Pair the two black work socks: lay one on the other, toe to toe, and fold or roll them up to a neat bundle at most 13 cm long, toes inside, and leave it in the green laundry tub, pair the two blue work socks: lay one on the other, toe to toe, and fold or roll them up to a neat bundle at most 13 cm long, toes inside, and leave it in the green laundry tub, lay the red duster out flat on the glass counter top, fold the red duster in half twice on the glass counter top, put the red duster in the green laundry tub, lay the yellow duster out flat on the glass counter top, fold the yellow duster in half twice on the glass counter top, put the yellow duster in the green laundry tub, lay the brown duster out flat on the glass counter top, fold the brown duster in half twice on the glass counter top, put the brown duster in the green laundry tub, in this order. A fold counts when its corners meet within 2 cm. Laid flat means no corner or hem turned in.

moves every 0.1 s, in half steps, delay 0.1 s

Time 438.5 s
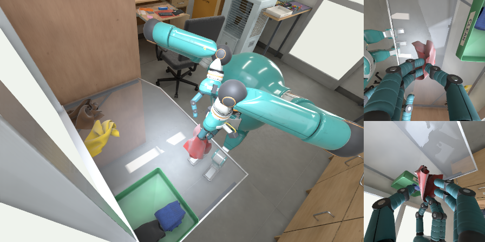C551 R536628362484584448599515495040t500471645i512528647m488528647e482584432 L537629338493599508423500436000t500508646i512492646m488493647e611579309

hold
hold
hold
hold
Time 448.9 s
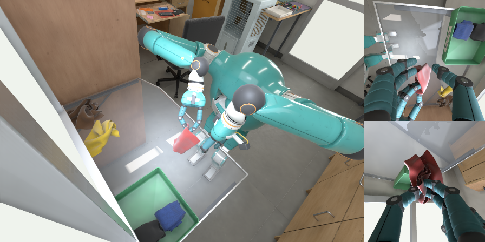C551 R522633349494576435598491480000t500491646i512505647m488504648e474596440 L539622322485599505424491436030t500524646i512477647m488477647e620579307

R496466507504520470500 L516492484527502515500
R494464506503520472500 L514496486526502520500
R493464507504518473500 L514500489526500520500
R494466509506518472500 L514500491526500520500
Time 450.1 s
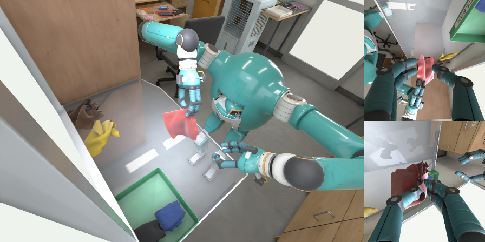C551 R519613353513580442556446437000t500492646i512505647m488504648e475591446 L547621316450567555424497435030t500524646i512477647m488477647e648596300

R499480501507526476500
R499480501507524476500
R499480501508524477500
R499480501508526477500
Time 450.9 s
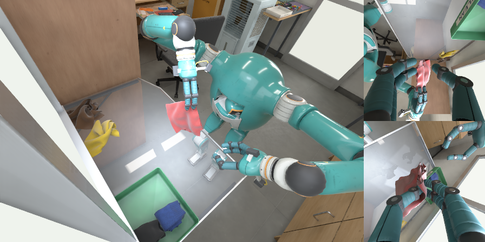C551 R519605353520581445508443418000t500492646i512505647m488504648e477588446 L547621316449565557424497435030t500524646i512477647m488477647e648597300

R500486500510526479500
R500488500510526479500e506488500
R499492499510526482500e507486501
R499494499510526482500
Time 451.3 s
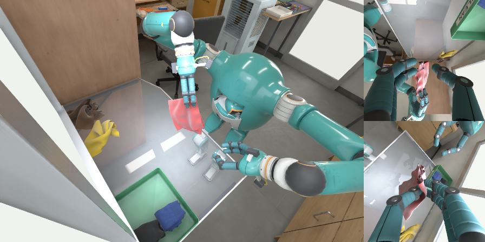C551 R519601353522581446483449416000t500492646i512505647m488504648e477586445 L547621316449565557424497435030t500524646i512477647m488477647e648597300

R501494499510526482500
R501494499508526480500
R501492499510526479500
R501492499511528480500
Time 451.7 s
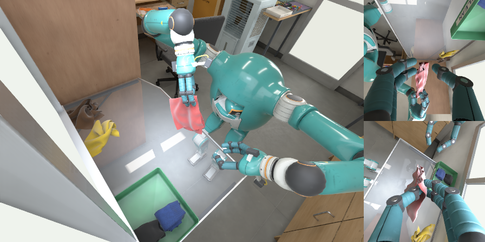C551 R519600353524582448460459418000t500492646i512505647m488504648e478584445 L547621316449565557424497435030t500524646i512477647m488477647e648597300

R501494499510528482500
R501494499510526482500
R500494497510526479500
R500494497510526479500
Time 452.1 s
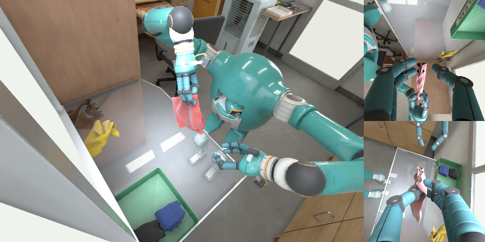C551 R519599353526582449439473425000t500492646i512505647m488504648e479583444 L547621316449565557424497435030t500524646i512477647m488477647e648597300

R501494499510526482500
R501492499508524483500
R500496500506516489500e504490504
hold
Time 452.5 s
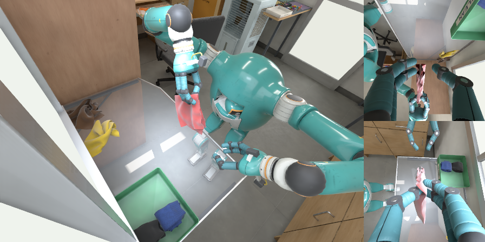C551 R520597352528582450422489438000t500492646i512505647m488504648e480581444 L547621316449565557424497435030t500524646i512477647m488477647e648597300

hold
hold
hold
hold
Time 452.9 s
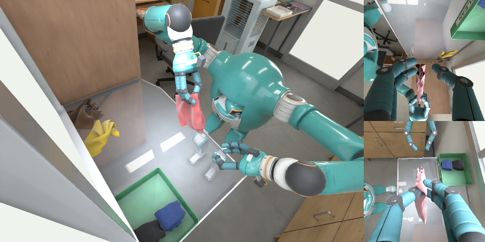C551 R519597353528582450421490439000t500492646i512505647m488504648e480581445 L547621316449565557424497435030t500524646i512477647m488477647e648597300

hold
hold
hold
hold
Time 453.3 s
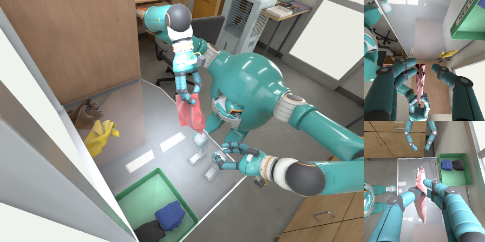C551 R519597353528582450422490439000t500492646i512505647m488504648e480581445 L547621316449565557424497435030t500524646i512477647m488477647e648597300

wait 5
L500500500501500501500
L499502504507500504500t500507500i500493500m500493500
L496502507511500508500
L494502509514500511500
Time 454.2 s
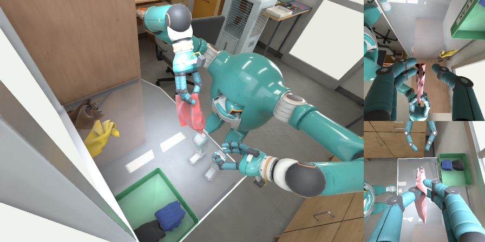C551 R519597353528582450422490439000t500492646i512505647m488504648e480581445 L547621316448563558424497435033t500526646i512475647m488475647e649597300

L494504511518500513500
L493504513521500515500
L492504514524502518500
L492504514524502518500
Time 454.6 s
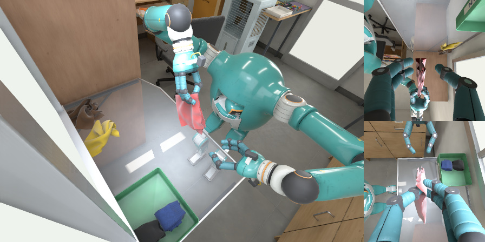C551 R519597353528582450422490439000t500492646i512505647m488504648e480581445 L545621319442547567424498435044t500531646i512470647m488470647e651601300

L492506514524500518500
L492504514523500517500
L493504513521500515500
L494504511518500513500
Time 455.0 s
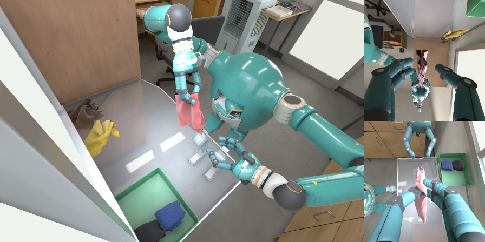C551 R519597353528582450422490439000t500492646i512505647m488504648e480581445 L543622322438529573424499435044t500531646i512470647m488470647e652605299

L494504509513502510500
L497502506
L499500501503500503500
hold
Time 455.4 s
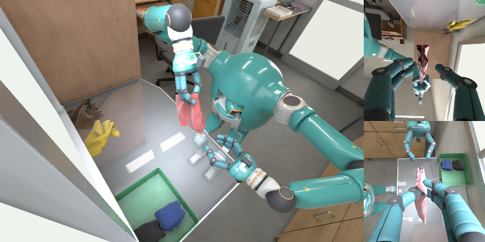C551 R519597353528582450422490439000t500492646i512505647m488504648e480581445 L542622324437518576423500436044t500531646i512470647m488470647e651608298

hold
hold
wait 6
L492500511
L485500521
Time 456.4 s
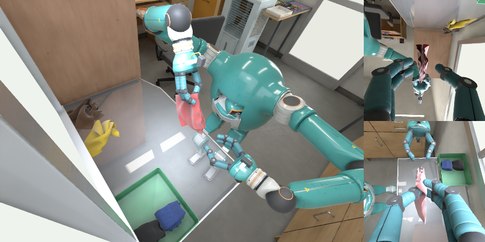C551 R519597353528582450422490439000t500492646i512505647m488504648e480581445 L542622324437517575423500436044t500531646i512470647m488470647e652608298

L476500530e483492497
L470500533e479494496
L469500537
L470502535
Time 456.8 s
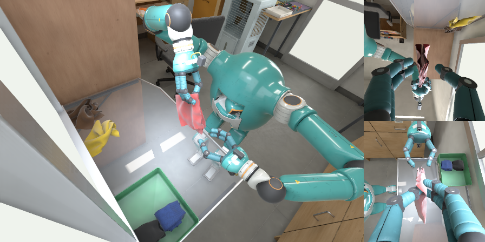C551 R519597353528582450422490439000t500492646i512505647m488504648e480581445 L535622332437517576423500436044t500531646i512470647m488470647e647607297

L475500531
L480500526
L489500514
hold
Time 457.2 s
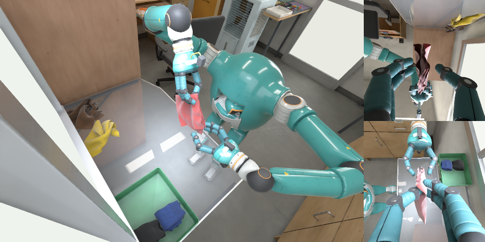C551 R519597353528582450422490439000t500492646i512505647m488504648e480581445 L531622337437517576423500436044t500531646i512470647m488470647e643608296

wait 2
Lt500495500i500505500m500505500
Li500506500m500506500
Lt500495500m500506500
Lt500494500i500506500m500506500
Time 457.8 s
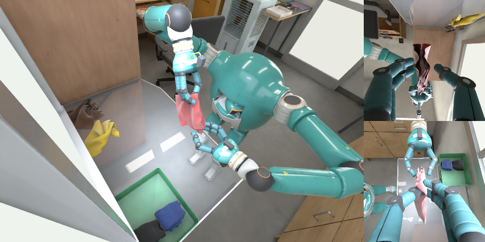C551 R519597353528582450422490439000t500492646i512505647m488504648e480581445 L531622337437517576423500436036t500527646i512474647m488474647e643608296

Lt500495500i500506500m500506500
Lt500495500i500506500m500506500
Lt500495500i500506500m500506500
Lt500495500i500506500m500506500
